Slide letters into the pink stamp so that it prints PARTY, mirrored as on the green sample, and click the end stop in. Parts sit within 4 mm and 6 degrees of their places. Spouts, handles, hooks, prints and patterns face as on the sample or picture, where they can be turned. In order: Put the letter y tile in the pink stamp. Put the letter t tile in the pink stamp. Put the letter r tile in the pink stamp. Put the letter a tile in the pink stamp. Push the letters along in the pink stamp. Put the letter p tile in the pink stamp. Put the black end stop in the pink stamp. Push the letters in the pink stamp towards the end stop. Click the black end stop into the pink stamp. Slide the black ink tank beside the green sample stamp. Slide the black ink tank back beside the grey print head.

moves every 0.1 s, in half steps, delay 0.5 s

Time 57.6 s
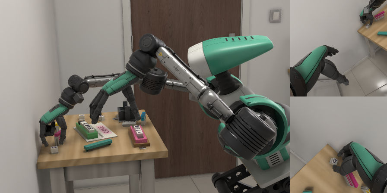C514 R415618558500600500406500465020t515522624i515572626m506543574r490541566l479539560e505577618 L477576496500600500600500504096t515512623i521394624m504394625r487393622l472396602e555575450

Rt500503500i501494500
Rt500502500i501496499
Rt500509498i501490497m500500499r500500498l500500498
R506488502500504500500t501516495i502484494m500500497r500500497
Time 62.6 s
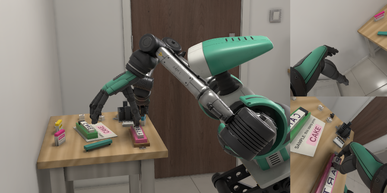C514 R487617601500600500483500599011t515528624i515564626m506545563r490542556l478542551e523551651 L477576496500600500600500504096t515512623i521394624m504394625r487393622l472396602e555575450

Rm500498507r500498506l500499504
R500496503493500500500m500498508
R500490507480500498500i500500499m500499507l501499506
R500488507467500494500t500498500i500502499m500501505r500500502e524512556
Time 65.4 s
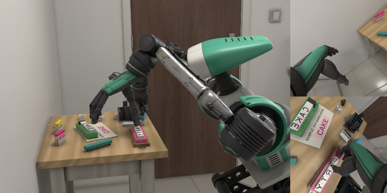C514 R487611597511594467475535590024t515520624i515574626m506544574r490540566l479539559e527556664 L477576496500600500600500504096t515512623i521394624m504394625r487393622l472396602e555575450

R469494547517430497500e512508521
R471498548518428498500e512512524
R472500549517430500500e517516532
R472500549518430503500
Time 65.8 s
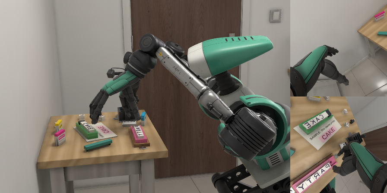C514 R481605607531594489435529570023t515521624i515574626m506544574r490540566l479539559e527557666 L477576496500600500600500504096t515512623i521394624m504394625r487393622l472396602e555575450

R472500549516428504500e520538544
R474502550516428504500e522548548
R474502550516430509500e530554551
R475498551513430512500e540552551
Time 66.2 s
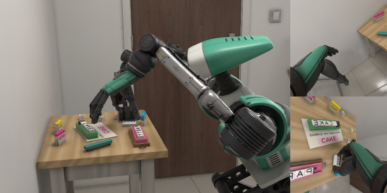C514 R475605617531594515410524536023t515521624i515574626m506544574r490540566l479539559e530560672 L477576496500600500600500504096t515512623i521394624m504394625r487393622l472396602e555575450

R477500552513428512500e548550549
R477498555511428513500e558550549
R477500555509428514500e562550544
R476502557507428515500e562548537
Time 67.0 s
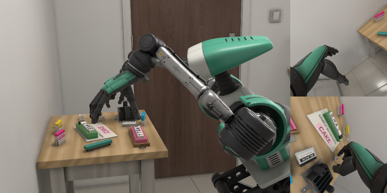C514 R461604642475587543425511435023t515521624i515574626m506544574r490540566l479539559e547580692 L477576496500600500600500504096t515512623i521394624m504394625r487393622l472396602e555575450

R477530552497426518500
R477538550496428516500
R477540545494430515500
R479536539492436514500
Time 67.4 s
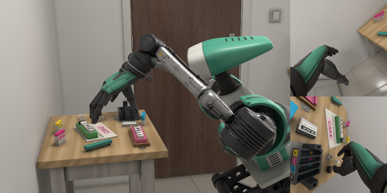C514 R455606653449582526463506407023t515521624i515574626m506544574r490540566l479539559e558589697 L477576496500600500600500504096t515512623i521394624m504394625r487393622l472396602e555575450

R485524528495452511500e454490484
R490514517497470508500e463492486
R497504508499486504500e485492494
Re494498498
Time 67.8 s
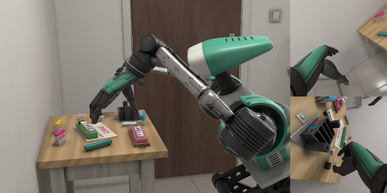C514 R450613663435575492514502401023t515521624i515574626m506544574r490540566l479539559e555590696 L477576496500600500600500504096t515512623i521394624m504394625r487393622l472396602e555575450

hold
hold
R494502498500500500500
R490506497
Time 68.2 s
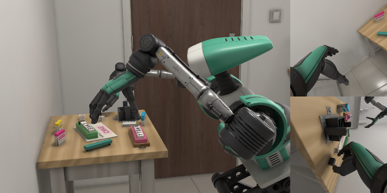C514 R448617667435571472539500408023t515521624i515574626m506544574r490540566l479539559e548589694 L477576496500600500600500504096t515512623i521394624m504394625r487393622l472396602e555575450

R488510496
R488510496
R492516497
R498522499t500502501i500496500
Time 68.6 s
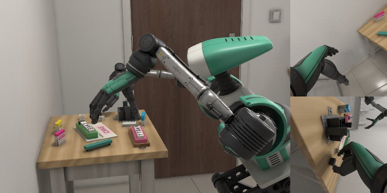C514 R447618666435571472539500408023t515521624i515574626m506544574r490540566l479539559e547589693 L477576496500600500600500504096t515512623i521394624m504394625r487393622l472396602e555575450

R502518501t500504501i500494500
R502508501t500504500i500494499
R500502500t500506500i500494500
Rt500506500i500495500
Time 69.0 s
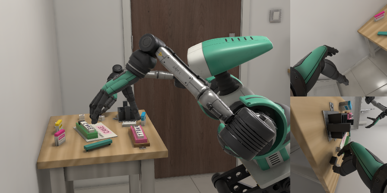C514 R445620666435571472539500408023t515521624i515574626m506544574r490540566l479539559e545589692 L477576496500600500600500504096t515512623i521394624m504394625r487393622l472396602e555575450

Rt500505500i500495500
Rt500504499i500495499
R501498498t501511496i502489496m500500497r500501498l500500498
R504490495502502497500t502518494i503482494r500500497l501500497
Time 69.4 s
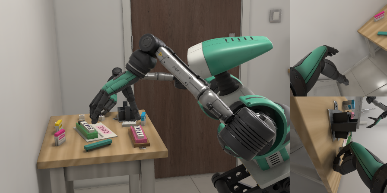C514 R445623666435571472539500408016t515525625i515567625m507544574r490540566l479539559e545590693 L477576496500600500600500504096t515512623i521394624m504394625r487393622l472396602e555575450

R507478490503508492500t502519494m500500497
R514462478504522484500i502482494m500500497r500500497l501501497
R520450465509534474500m500500497r500500497
R527446453508544464500m500500497l500500498
R531450443506550457500m500500497r500500497l500500498
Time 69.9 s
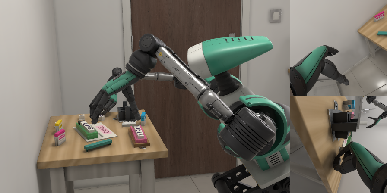C514 R445623666435571473539500408013t515527624i516565625m507544573r490541565l479539558e545590693 L477576496500600500600500504096t515512623i521394624m504394625r487393622l472396602e555575450

R534464439503552455500e497472493
R537478435498554454500m500500497r500501497l500501498
R541488433493554455500
R542496432488554455500t501518495m500500497l500501498
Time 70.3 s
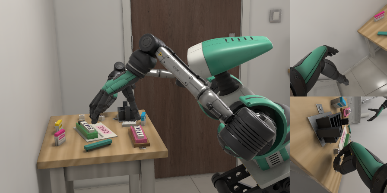C514 R448615660443581488521500402012t515527624i515565625m507544569r490540561l479540555e548587694 L477576496500600500600500504096t515512623i521394624m504394625r487393622l472396602e555575450

R541498433483554456500r499501499
R540500435479554458500
R541500436476554461500
R543500437472554463500m500501499r500501499l500501500
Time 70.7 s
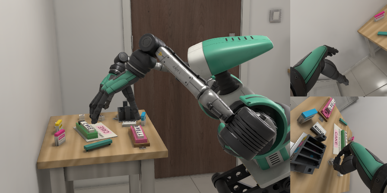C514 R457608647472596505482500402012t515527624i515565625m507544566r491541558l479540553e547582692 L477576496500600500600500504096t515512623i521394624m504394625r487393622l472396602e555575450

R544500438467554467500
R546500439465554470500
R546502439463554473500
R546506442460554476500
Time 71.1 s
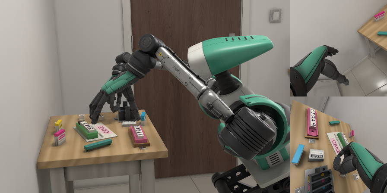C514 R467608632505600497445500417012t515527624i515565625m507544563r490542557l479541551e547581692 L477576496500600500600500504096t515512623i521394624m504394625r487393622l472396602e555575450

R544512446461550482500
R538516454462546488500
R529516467471534492500
R520514480482520494500
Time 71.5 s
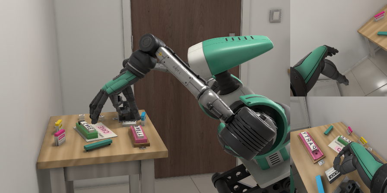C514 R477608617521592468416500445013t515527624i515565625m507545563r490542556l478542551e554585695 L477576496500600500600500504096t515512623i521394624m504394625r487393622l472396602e555575450

R509508491490510497500
hold
R500500500
hold
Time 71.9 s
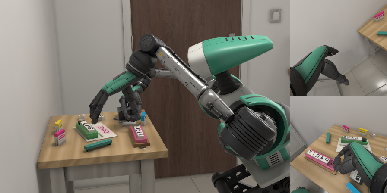C514 R486611605513575435402500480013t515527624i515565625m507545563r490542556l478542551e564593698 L477576496500600500600500504096t515512623i521394624m504394625r487393622l472396602e555575450

R500500500503500500500
R498502499508500496500
R498506496510502493500
R497508493511504491500
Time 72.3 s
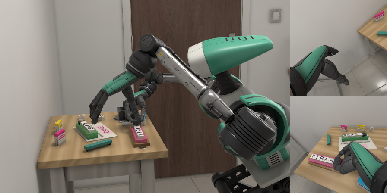C514 R487612603511572431401500485013t515527624i515565625m507545563r490542556l478542551e566594699 L477576496500600500600500504096t515512623i521394624m504394625r487393622l472396602e555575450

R497506493511502491500
R499506494509500494500
R501508496
R499506494
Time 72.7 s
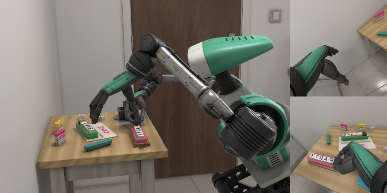C514 R487613603513575435401504485013t515527624i515565625m507545563r490542556l478542551e563592698 L477576496500600500600500504096t515512623i521394624m504394625r487393622l472396602e555575450

R495502494
R495502496499500502500
R500504500495500504500
R504508505486500509500
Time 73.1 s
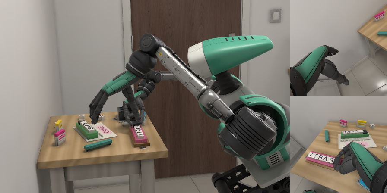C514 R487615602515578439401509487013t515527624i515565625m507545563r490542556l478542551e559590697 L477576496500600500600500504096t515512623i521394624m504394625r487393622l472396602e555575450

R507508507479500515500
R505504506483500513500
hold
hold
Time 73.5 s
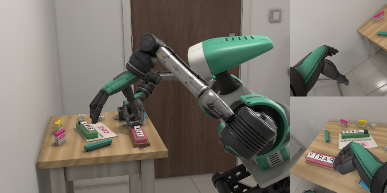C514 R486615601514577438401508486013t515527624i515564625m507545563r490542556l478542551e559590697 L477576496500600500600500504096t515512623i521394624m504394625r487393622l472396602e555575450

Rt501514496i502487496
R502498501t500505499i501496499
Rt500499500i500501500
R501498498503500500500i500501500
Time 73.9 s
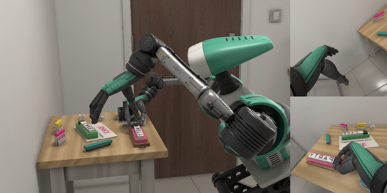C514 R487616602509571430401498486013t515527624i515564625m507545563r490542556l478542551e566595699 L477576496500600500600500504096t515512623i521394624m504394625r487393622l472396602e555575450

R502496497516500502500t500498500i500501500
R504492498528500505500t500498500i500502500
R504484495533500506500t500495500i500505500m500499502r500499501l500499501
R502478494534500505500t500504500i500498500m499498512r500498510l501497509
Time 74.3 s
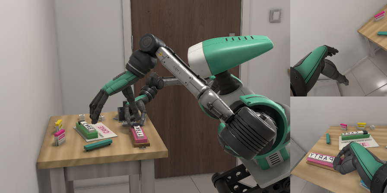C514 R487616602509571430401499486014t515526624i515566625m507545563r490542556l478542551e566595699 L477576496500600500600500504096t515512623i521394624m504394625r487393622l472396602e555575450

R502480494534500505500t500506500i500500501
R501486496534500505500t500506500i500501500
R501490496534500505500t500505500i500502500
R502494494534500505500t500504500
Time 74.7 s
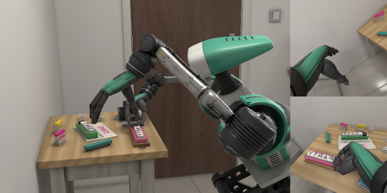C514 R487615602507582443401498486019t515523624i515569625m507545563r490542556l478542551e561591698 L477576496500600500600500504096t515512623i521394624m504394625r487393622l472396602e555575450

R503498492534500505500t500504500
R502498494535500506500t500504500
R502500494535500506500t500504500
R502504494532500503500t500504500
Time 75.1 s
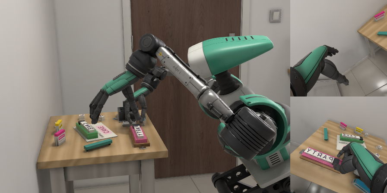C514 R487612602504594466401499486012t515529624i515570626m506543574r490540566l479539560e552584694 L477576496500600500600500504096t515512623i521394624m504394625r487393622l472396602e555575450

R501504496519500501500t500504500
R501500498507500500500t500504500
Rt500504500
Rt500504500
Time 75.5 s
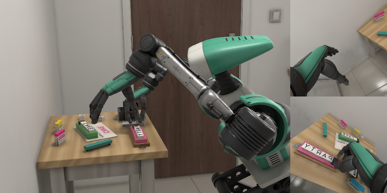C514 R488612601500600494401499485007t515535624i515570626m506543574r490540566l479539560e542576688 L477576496500600500600500504096t515512623i521394624m504394625r487393622l472396602e555575450

Rt500504500
R500500500t500502499i500495499
R500506500t500507497i501489498m500500498r500500498l500500498
R500516500t499501500i500495500m500501500r500499500l500500499
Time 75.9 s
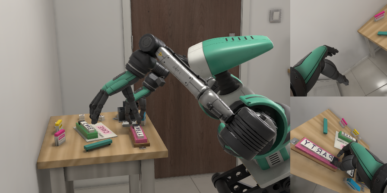C514 R488613601500600500401500485003t516539624i515570626m506543574r490540566l479539560e539573685 L477576496500600500600500504096t515512623i521394624m504394625r487393622l472396602e555575450

R500522500i499497501r500500501
R502526501i500498501r500500501l500500501
R500532503i500495500
R499534502i501493499
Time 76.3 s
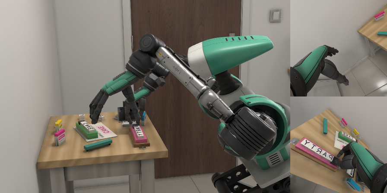C514 R488614601500600500401500485000t516545623i516563625m506543573r490540565l479539559e539573686 L477576496500600500600500504096t515512623i521394624m504394625r487393622l472396602e555575450

Ri501492499
R499536502i501494499
Rt500501500i501492498m500500499r500500499
Rt501506498i502487496m500500497r500500497l501500498
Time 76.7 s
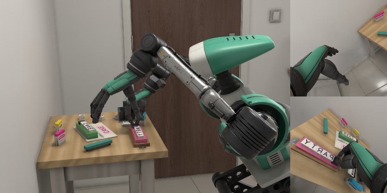C514 R488614601498600499401498486000t515547623i515563626m506544574r490540566l479539559e539574686 L478575495500600500600500504096t515512623i521394624m504394625r487393622l472396602e556574450

Rt501510496i503483494
Rm500500497r500500497l501500497
Rm500500497r500500497l501500497
R499520504m500500497r500500497
R497494508505500496500m500500497r500500497l500500498
R496472522510502497500m500500497r500500497l500500498
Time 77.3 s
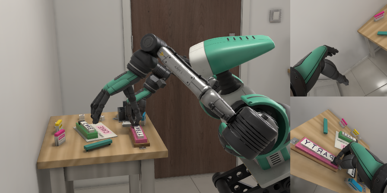C514 R488614601498600499401498486000t515546623i515561626m506544572r490540564l479539558e539575686 L478576495500600500600500504096t515512623i521394624m504394625r487393622l472396602e555575450

R491462543516506502500t501507497i502487495m500500497l500500498
R484476563522508504500t501509497i502487495m500500497r500501498l500501498e505508504
R478500575528510503500t501509496m500500497r500501498e509516511
R474524580530512502500i502487495m500500497l500501499
R477536572529512501500r499501499l500501499
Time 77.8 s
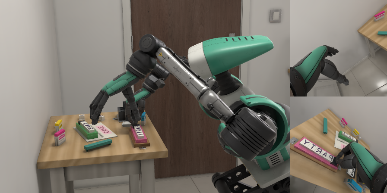C514 R487613602500600502401500486000t515548622i516558625m506544568r490540560l479539555e539574686 L477576495500600500600500504096t515512623i521394624m504394625r487393622l472396602e555575450

R485538556523510502500l500501499
R490532535516506502500t500501499i501495498m500501498r500501498l500501498
R496520516509502501500t500498500i501498499m500500501r500502500l500501500
R498508506m500499503r500501501l500500501
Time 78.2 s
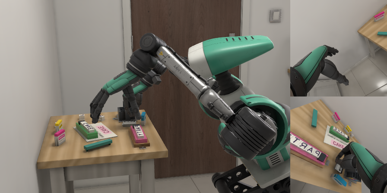C514 R483610617499598519400500492000t515548623i516557625m506545564r490541557l479540552e541576688 L477576496500600500600500504096t515512623i521394624m504394625r487393622l472396602e555575450

Rm500499504r500500503l501499503
Rt499496501i499501501m500499511r500498509l501498508
Rt500497501i500498501l501498507
R500504500t500498501i500497501r500499506
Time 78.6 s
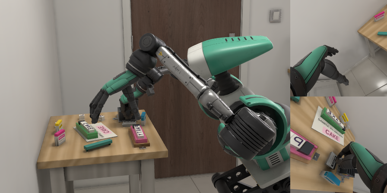C514 R480617628500594533400500498000t515546623i516557625m506545562r490542556l478541551e542579689 L477575496500600500600500504096t515512623i521394624m504394625r487393622l472396602e555575450

R500508500t500500501i500495500
R500510500t500500499i500496499
R500510500t501508498i502490497m500500498r500500499l500500499
R500510500t502514495i503485494m500500497r500500497l500500497
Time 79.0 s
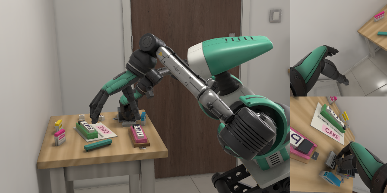C514 R480618629499594534400500498000t515543623i516558626m506543573r490540564l479539558e542579689 L477576496500600500600500504096t515512623i521394624m504394625r487393622l472396602e555575450

R502498501t501511497i502489496m500500497l501500497
R503500500t500503499i500496499m500500497r500500497 L500500500
Rm500500497r500500497l501501498
Rm500500497l500501498
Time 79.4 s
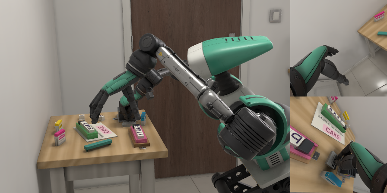C514 R479619629499594534400500498000t515541624i516554626m506543575r490540566l479539559e542580689 L477576496500600500600500504096t515512623i521394624m504394625r487393622l472396602e555575450

Rm500500497r500501498
hold
hold
R500502500t501503498m500500501
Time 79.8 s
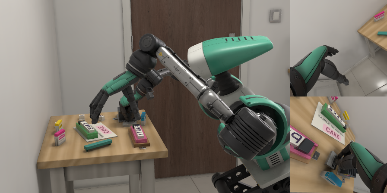C514 R480619629499594534400500498000t515542624i517553626m506544571r490540562l479539556e542580689 L477576496500600500600500504096t515512623i521394624m504394625r487393622l472396602e555575450

R498504499m500500501
R496504495501496498500i501497499
R493504493501492498500
R489504487501486498500t500504499
R486504482500482500500
R486504478500478500500
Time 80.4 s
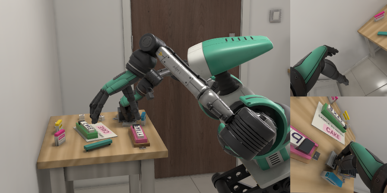C514 R479619629499594534400500498000t515541624i516553626m506544568r490541560l479540554e542580689 L478576496500600500600500504096t515512623i521394624m504394625r487393622l472396602e555575450

R488504476500476500500
R488506476500476500500
R488506476498478499500
R489504477498480499500t500503498
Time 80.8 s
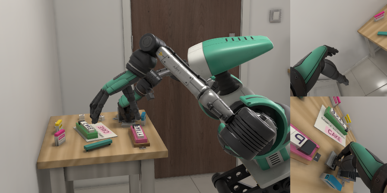C514 R477619626496594535401500489000t515541624i517552625m506544568r490541560l479540554e541580689 L478576496500600500600500504096t515512623i521394624m504394625r487393622l472396602e555575450

R492504480500482500500i501499499
R493506485500486500500
R495506489498490499500
R499504494498494499500
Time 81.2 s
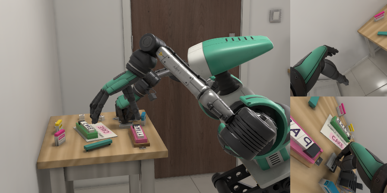C514 R474619621490594534404500473000t515541624i517552626m506544568r490541560l479540554e539580688 L478576496500600500600500504096t515512623i521394624m504394625r487393622l472396602e555575450

R500504497
hold
hold
R495504494501498498500
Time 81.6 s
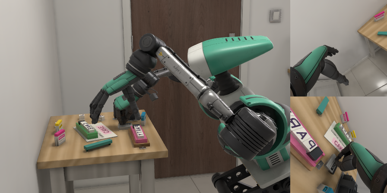C514 R473619618487594532407500463000t515540623i518551625m506544568r490541560l479540554e539580688 L478576496500600500600500504096t515512623i521394624m504394625r487393622l472396602e555575450

R490504490501496498500
R487504488500496500500i500500501
R488504486498496499500
R491506489i500501500e493490493
R493506493500498500500t501503499e495492494
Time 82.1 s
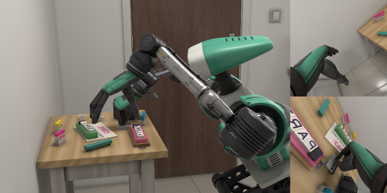C514 R472619617486594532408500462000t515540623i518551625m506544568r490541560l479540554e538580687 L478576496500600500600500504096t515512623i521394624m504394625r487393622l472396602e555575450

hold
hold
hold
hold
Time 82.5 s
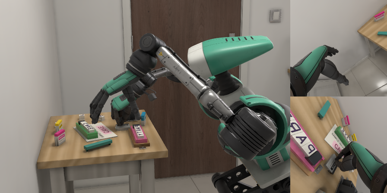C514 R470619615486594532409500459000t514540623i518551626m506544568r490541560l479540554e536579686 L478576495500600500600500504096t515512623i521394624m504394625r487393622l472396602e555575450

R500494500497500498500
R500486503495502496500t500502499
R499482504491504496500t500492501i499509502m500500501r500500502l500500501
R501488506485504494500t500474503i498526503m500500504l500500502
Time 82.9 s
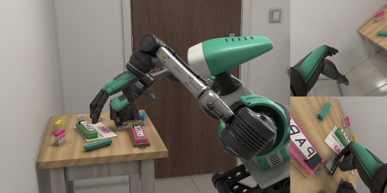C514 R469619614485594532409500459000t515540623i518552625m506544568r490541560l479540554e536579685 L478576496500600500600500504096t515512623i521394624m504394625r487393622l472396602e555575450

R501494508481506492500t500464501i498536501m500500506
R501496508480508490500t500470500i499528499m500500502r500500502l500500502
R501498508477508491500t500484499m500500502
R502498511473510490500r500500502l500500502
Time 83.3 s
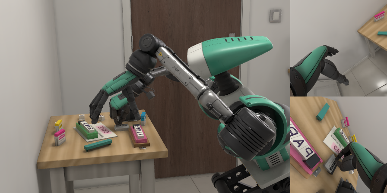C514 R469617614488595528408500460000t515540623i517555626m506544568r490541561l479540555e536579686 L477576495500600500600500504096t515512623i521394624m504394625r487393622l472396602e555575450

R502498514470510491500t500499500i500500499r499500502
R501498513470510491500
R501500513470510491500t500501500r500500502l500499501
R501500513470510491500r500499501
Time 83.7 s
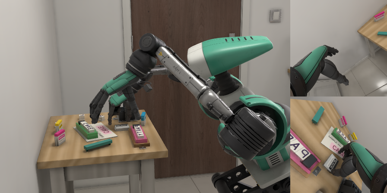C514 R470616616495599514406500465047t515504624i515590627m506543573r490541563l479540557e540581689 L477576495500600500600500504096t515512623i521394624m504394625r487393622l472396602e555575450

R503502512470510491500i499499500
R503502512471508492500
R502502511473508493500t500501500i500499500
R503502510476508495500
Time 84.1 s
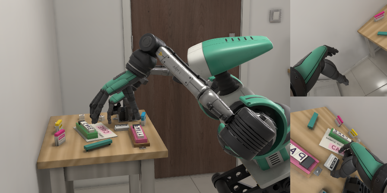C514 R470616618503599488404500473048t515504624i515590626m506543574r490541566l478539559e546585692 L477576496500600500600500504096t515512623i521394624m504394625r487393622l472396602e555575450

R503502507481508496500
R503502507482506497500
R501502506487504498500
R502502504494502498500
